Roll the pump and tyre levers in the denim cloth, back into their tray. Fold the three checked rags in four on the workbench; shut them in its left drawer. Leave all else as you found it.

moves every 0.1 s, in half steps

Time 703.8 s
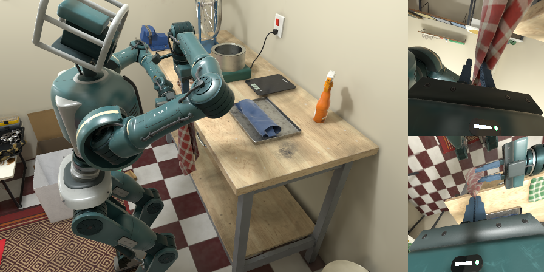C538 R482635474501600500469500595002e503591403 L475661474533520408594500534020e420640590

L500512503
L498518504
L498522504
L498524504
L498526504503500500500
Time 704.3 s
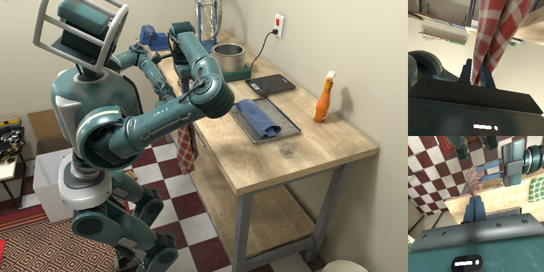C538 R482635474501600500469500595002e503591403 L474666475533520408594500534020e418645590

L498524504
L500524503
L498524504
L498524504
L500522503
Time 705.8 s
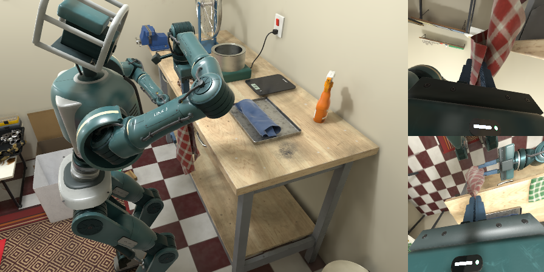C538 R482635474501600500469500595002e503591403 L474684477533521408594500534020e410660587

L500512503
L501508501
L500502500
hold
hold
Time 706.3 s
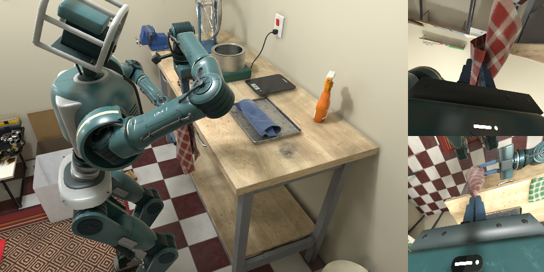C538 R482635474501600500469500595002e503591403 L474686477533521408594500534020e410662587

hold
hold
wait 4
L500504500
L500506500
L500510500
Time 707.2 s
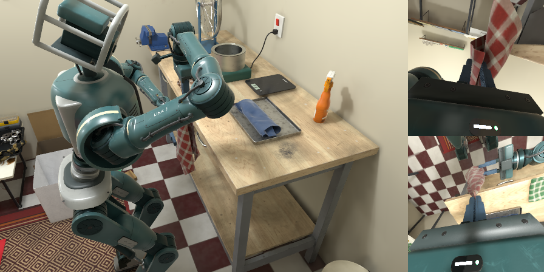C538 R482635474501600500469500595002e503591403 L474687477533521408594500534020e409662586

L500514500499498499500
L500514500
L500514503
L500512503
L500508500
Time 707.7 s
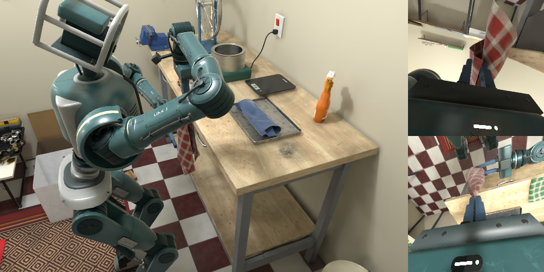C538 R482635474501600500469500595002e503591403 L474690478534521408594500535020e407665585

hold
hold
hold
hold
L500500500500500500495
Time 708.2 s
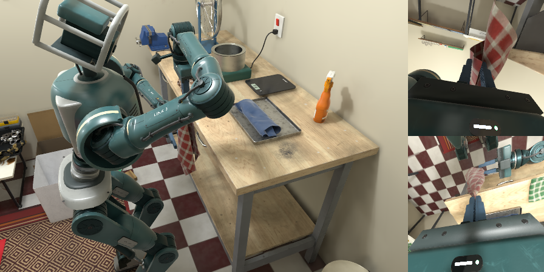C538 R482635474501600500469500595002e503591403 L474691478534521408594500535020e407666585

hold
L500500500500500500495
L500500500500500500495
L500500500500500500497
L500500500500500500497
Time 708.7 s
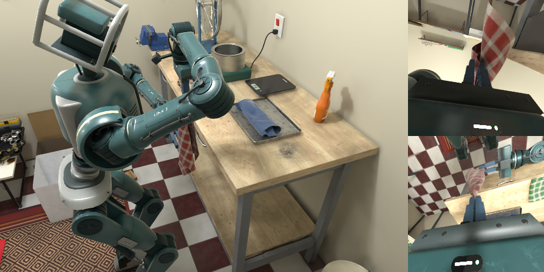C538 R482635474501600500469500595002e503591403 L474691478534520408594500535004e407666585

hold
L500500500500500500497
hold
hold
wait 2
L500500500500500500505
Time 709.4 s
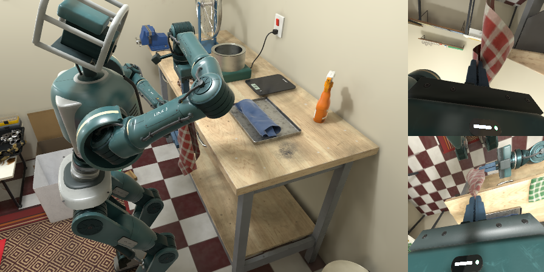C538 R482635474501600500469500595002e503591403 L474691478534520408594500535002e407666585

hold
hold
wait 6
R500500500501504501500e496496496 L498498504501500501500
R501502499503510503500e497496491 L497496511504500502500
R503502500504518504500 L497496523510500504500
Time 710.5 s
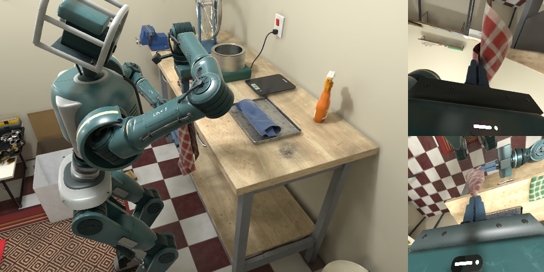C538 R482635474500600501472499596002e502591402 L473690479534522409594500535002e407664586

R503504500506526506500 L495494530514500506500
R504506499507530504500 L495492535514500506500
R504506499507532504500 L494490539517502506500e491442522
R506506500508534506500 L493490542518502507500
R506506500508534506500 L495490538518500507500
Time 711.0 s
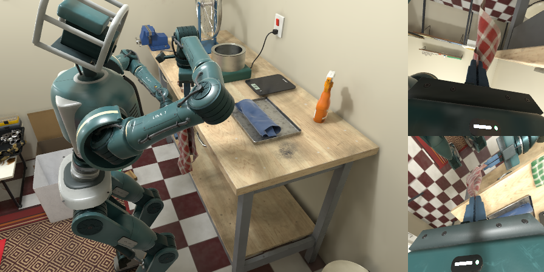C538 R483636474496600507497493600002e502592397 L472688488532536412594500535002e405649591

R507506499507534507500 L495488538517500506500
R506506500507534507500e495500477 L495486538517502506500
R506506500508534509500 L495484535517500506500
R504506499507534510500 L495484535517500506500
R506506497507534510500 L496484534517500506500
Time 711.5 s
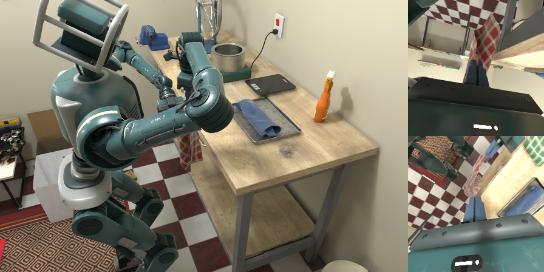C538 R485638474492598517534486593002e502593391 L470684499530553421594500535002e400640593

R506506500507532510500 L498482532517500506500
R506506500507532510500 L498480532518500507500
R504506499505532511500 L497478531518500507500
R506506500505532511500e495500480 L498478530517502506500
R506506500505532511500 L499476528515502507500
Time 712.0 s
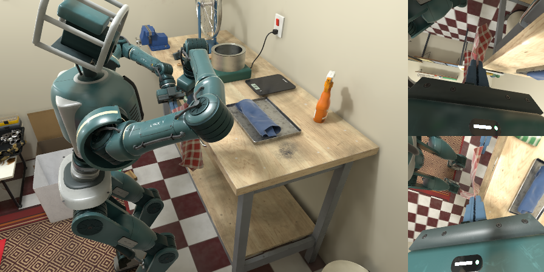C538 R486640474489596526562486577002e501595385 L470678508526567431594500534002e397635594

R507506499504532513500 L499474528515500507500
R507506499504532513500 L499474525517500506500
R506506500507532513500 L499470525520500506500
R506508500507532513500 L501466527521500508500
R507508499508530514500 L502460528522500509500
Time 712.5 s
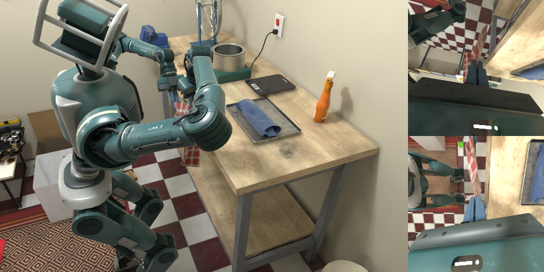C538 R487642474487593534582491556002e500597380 L469671515522579442594500535002e399630594

R509508497510526516500 L504456527524500510500
R509510497510524516500 L505452523525500509500
R507510499508522514500 L505450520525502509500e540458492
R508508500511512512500e493514476 L505450517525502509500
R508508500513504507500e493516476 L508450514525500509500
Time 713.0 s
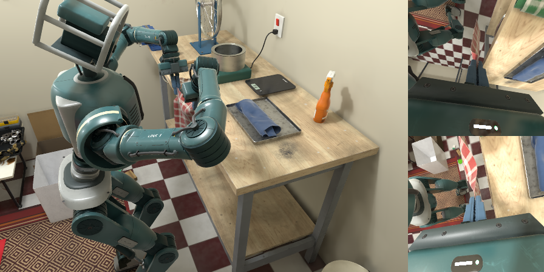C538 R490644473483588545594500535002e499602373 L470658522514591462594500534002e409620592

R507508499513502505500 L510452510522500509500
R507508499511500503500 L508456509521500508500
R504504499507500502500 L506468506514500506500
R503504500504500502500 L504480504510500504500
hold
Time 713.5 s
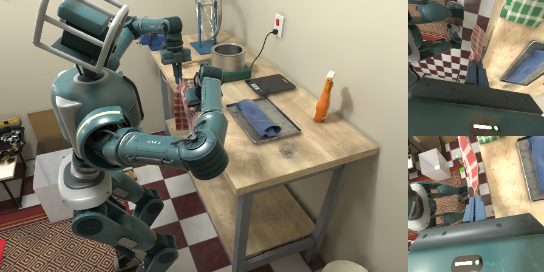C538 R491646473480582553594501534002e498607369 L472647524507598479594500534002e419612588

hold
hold
hold
hold
hold
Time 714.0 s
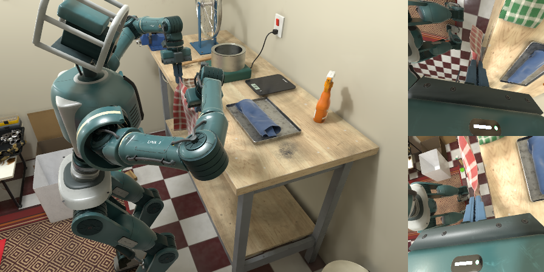C538 R491646473480582554594501534002e498607369 L473646525507598481594500534002e419612588

hold
hold
hold
hold
hold
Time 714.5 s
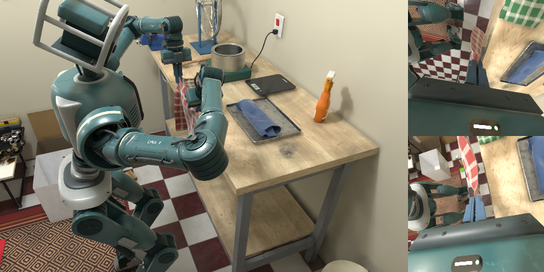C538 R491646473480582554594501534002e498607369 L473646525507598481594500534002e419612588

hold
hold
hold
hold
hold
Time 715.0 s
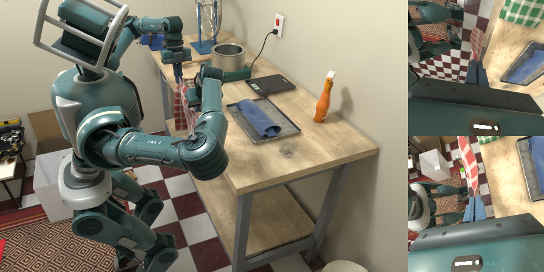C538 R491646473480582554594501534002e498607369 L473646525507598481594500534002e419612588

hold
hold
hold
hold
hold
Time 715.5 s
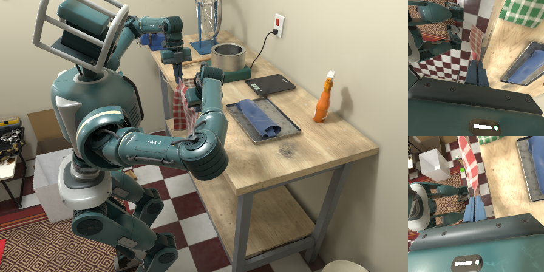C538 R491646473480582554594501534002e498607369 L473646525507598481594500534002e419612588

hold
hold
hold
hold
hold
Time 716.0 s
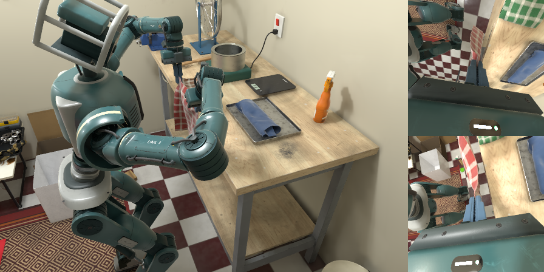C538 R491646473480582554594501534002e498607369 L473646525507598481594500534002e419612588

hold
hold
hold
hold
R503500497507500502500 L501500504
R507500496513500505500 L503500509
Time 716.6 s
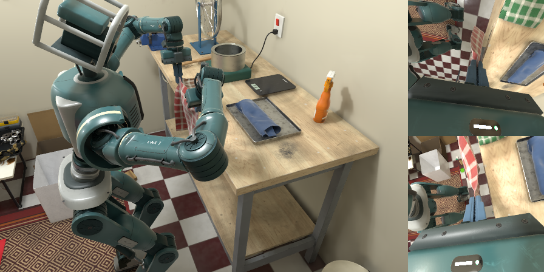C538 R492646473480581555594500534002e498608368 L473646525507598481594500534002e419612588

R509500495515500507500 L503500509
R507500496514500506500 L503500509
R504500499508500503500
R501500499
hold
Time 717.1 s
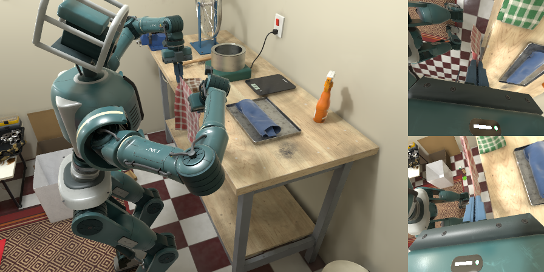C538 R493646472476574563594501535002e496613363 L473646526507598481594500534002e418612589

hold
hold
R501500499 L500500503
R502500496 L497500506
L498500504
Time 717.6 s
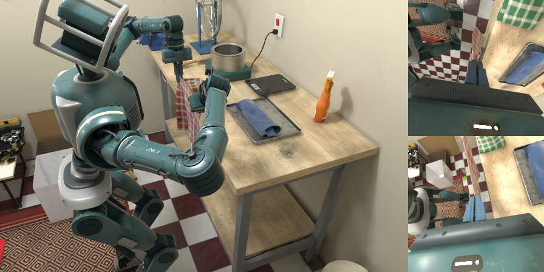C538 R493646472476574563594501534002e496613363 L473646527507598481594500534002e418612589

hold
hold
hold
hold
hold
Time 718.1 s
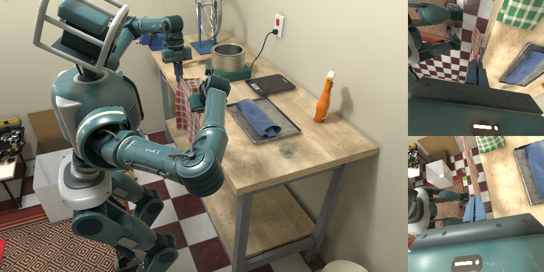C538 R493646472476574563594501534002e496613363 L473646527507598481594500534002e418613589

hold
hold
hold
hold
hold
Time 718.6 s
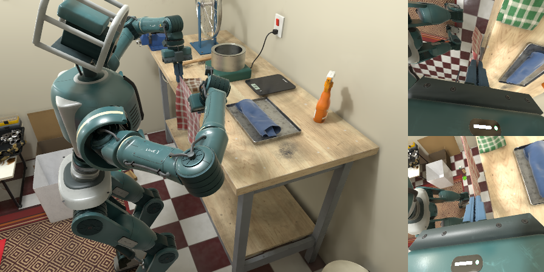C538 R493646472476574563594501534002e496613363 L473646527507598481594500534002e418613589

hold
hold
hold
R506502500 L503502503
R510504502 L510504504
R518506507499500501500 L521508508499500501500
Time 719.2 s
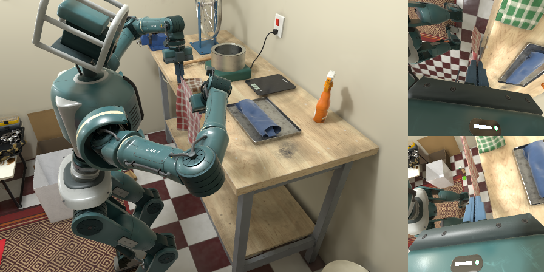C538 R494647472476574563594501535002e496613363 L474647527507598481594500534002e418613589

R527508510500500503500 L527514510
R534512512500500503500 L531518512500500503500
R535512513 L534518512500500503500
R535512513499500501500 L537516512500500503500
R535512513498500504500 L537516512499500501500
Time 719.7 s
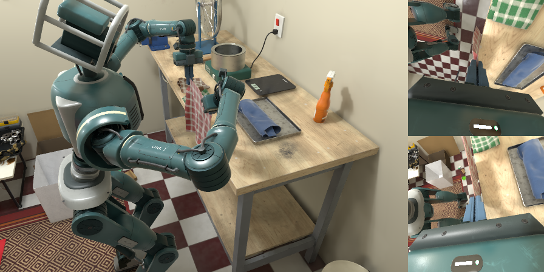C538 R504650476474574562594504535002e500615368 L484651531504598480594503534002e423615588

R535512513 L538518514499500501500
R535512513499500501500e512500521 L538518514500500503500
R538514514499500501500e512498521 L535518513498500504500
R538514514498502504500 L534516512
R536516515 L534516512499500501500
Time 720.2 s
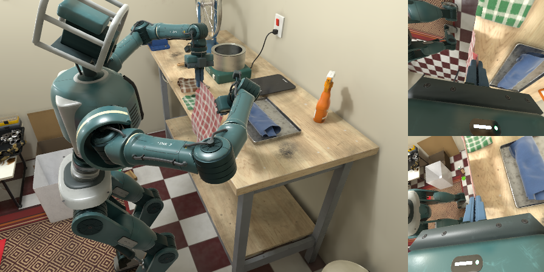C538 R514654480472574561594507534002e504616374 L494656534501598478594506534002e430617585

R536516515499500501500 L534516512500500503500
R538516514499500501500 L534514512
R538514514500500503500 L534514512499498501500
R535514513500500503500 L534514512499500501500
R536516515 L535512513500500503500
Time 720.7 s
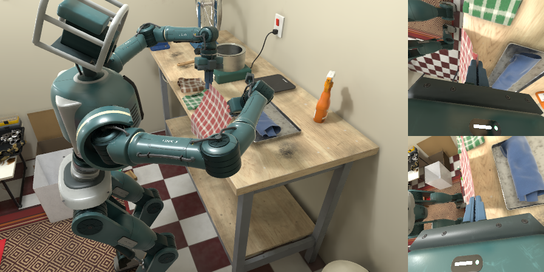C538 R524658483470574560593509535002e508618382 L503660538499597478594509534002e436619582

R538516514499502501500 L535512513
R538514514500500503500 L534512512499500501500
R534510512 L531510512499500501500e522496485
R531510512 L528508512
R529508511 L527504510
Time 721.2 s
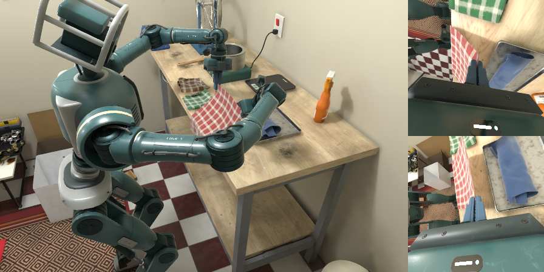C538 R534661487469573560593511535002e511621389 L512663541497597477593511534002e442619578

R528506509 L527506510
R527506510 L527506510
R527506510 L527504510
R528504509 L525502509
R528504509 L525502509
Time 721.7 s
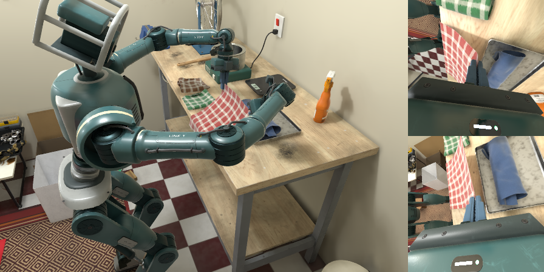C538 R542663490469574560593511535002e513623396 L520664544497597477593511534002e448620574

R529506511 L527504510
R527506510 L527504510
R527504510 L525504509
R522502509 L521502508
R517502506 L515502507
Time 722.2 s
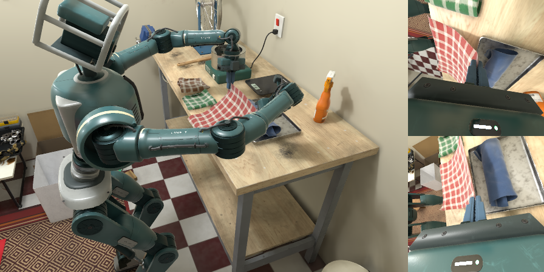C538 R549664492469574560593511535002e514625405 L526665546497597477593511534002e453620569

R508502503 L510502504
R504502502
hold
hold
hold
hold
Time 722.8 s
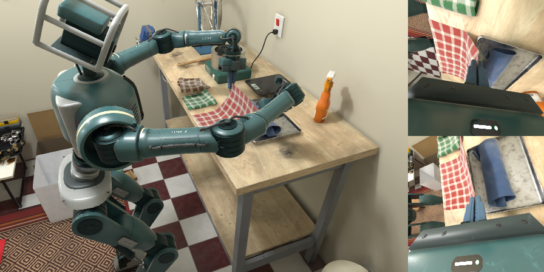C538 R550664493469574560593510535002e514625406 L527665547498597477593510534002e454620568

R500500500499500501500
hold
hold
R499500499501500499500 L497502500
R496504498502500496500e499494487 L494506500501500499500
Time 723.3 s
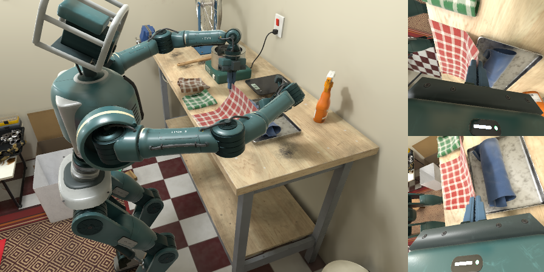C538 R549665493470574560593510535002e514625406 L527665547498597477593510534002e454620568

R490508498502500496500e496494479 L490512498503500494500
R486508497502500493500 L486514497502500493500
R483508497502500493500 L482514495502500493500
R482506495503502492500 L479510495503500492500
R477504494506500489500 L477508494505500487500
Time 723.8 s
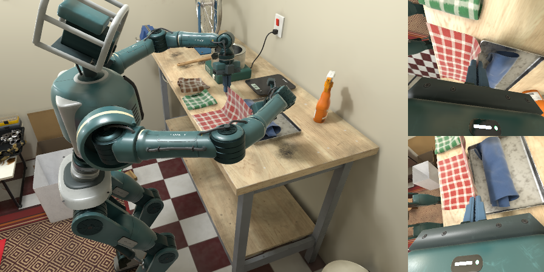C538 R545667492475574562594502534002e513624399 L522669546505598480594502535002e447622575

R475500494506500486500 L476504492505500485500
R475500494506500486500 L473502492506500486500
R475500494505500487500 L473500492505500487500
R473502492505500487500 L475502491505500487500
R473502492505500487500 L475504494505500487500
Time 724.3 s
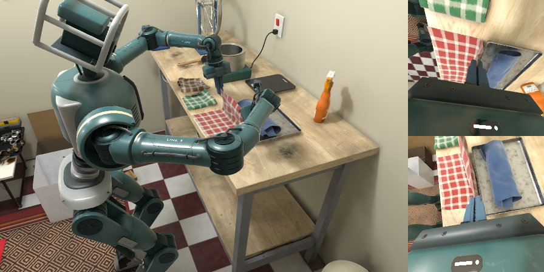C538 R538667490484574566593489534002e511623388 L516669544518597485593489534002e437622582

R475504494505500487500 L475506494503500489500
R475506494503500489500 L476506492503500489500
R473510492503500489500 L477508494504500490500
R473510492503500489500 L476510495504500490500
R475510494504500490500 L477510494503500489500
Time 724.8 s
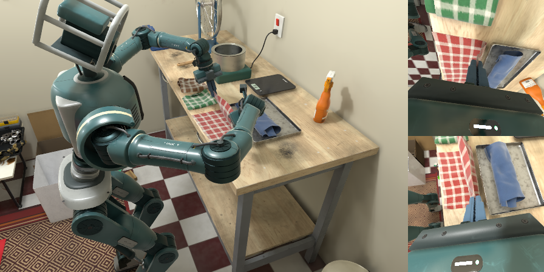C538 R530669488493572569591477533002e508622381 L508672542529595489591476534002e429623587

R475512494504500490500 L477510494503500489500
R476514492504500490500e490490481 L479510495504500490500
R477514494503500492500e492490486 L480512494503500492500e476496509
R479514495503500492500 L480514494502500493500e477498508
R480516494502500493500 L483512497503500494500
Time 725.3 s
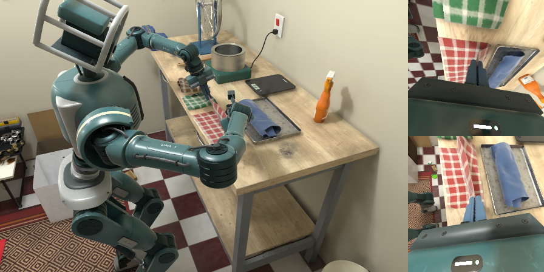C538 R524672487499570571589468532002e506621376 L503675540537593491589468533002e422624590

R482516495502500493500 L485514495503502494500
R483516494502500493500 L485514495502500493500
R483516494502500493500 L485514495502500493500
R483518494502500493500 L485514495503500494500
R485518495503500494500 L486516497503500494500
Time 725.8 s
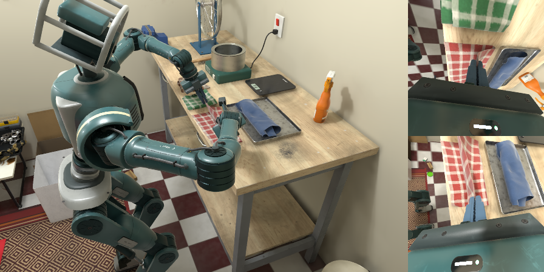C538 R519677485504569572587462532002e504621373 L499678539542590493587462532002e418626591

R485518495503500494500 L486516497503500494500
R485518495502500493500 L485516495503500494500
R485518495 L487516495503500494500
R486518497500500497500 L489514497502500496500
R487518495502500496500 L489514497500500497500
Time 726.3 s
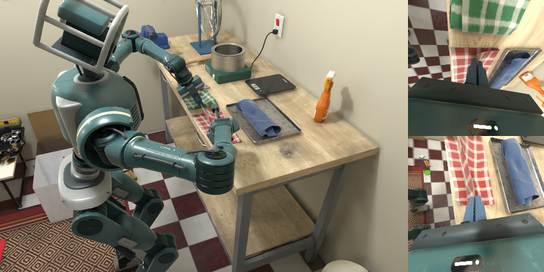C538 R515682484507567574585457531002e504622372 L495683538547588495585457531002e415628592

R487518495 L489516497500500497500
R489518497501500499500 L489516497
R489518497500500497500 L490514496502500496500
R489516497500500497500 L490514496
R490516498502500496500 L490514496
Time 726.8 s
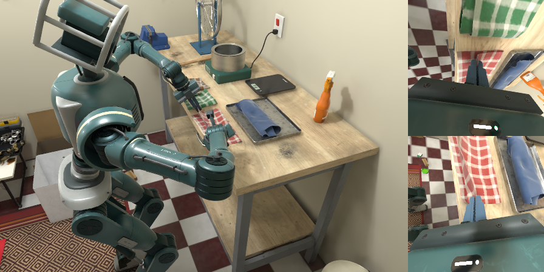C538 R512686483508566574584455531002e504626371 L492687537549587496584454531002e412630593

R493514498e500508497 L493512498501500499500
R496510498 L494508500
R496506498 L497506500
hold
L500500500
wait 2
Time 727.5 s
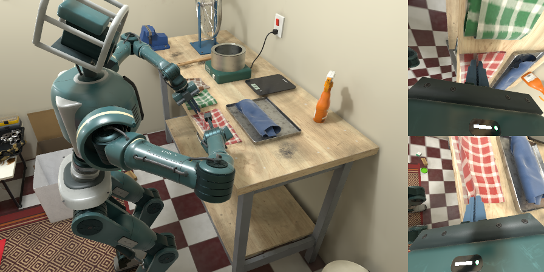C538 R510689483509566575583454531002e504628371 L491689537550587496583454530002e412631593

hold
R500502500501500499500 L500502500500500497500
R499504499 L497504500
R496506498502500496500 L496508498502500496500
R496508498 L494508497502500496500
R497508500502500496500 L494508497
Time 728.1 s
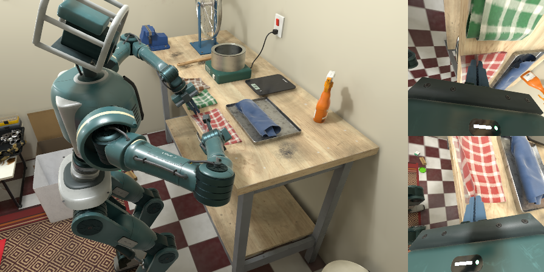C538 R509690482510565575582452530002e503630370 L490691537552585497582451530002e411632593

R499506499 L497506500500500497500
R499504499
L500500500
hold
hold
R500500500500500500514 L500500500500500500514
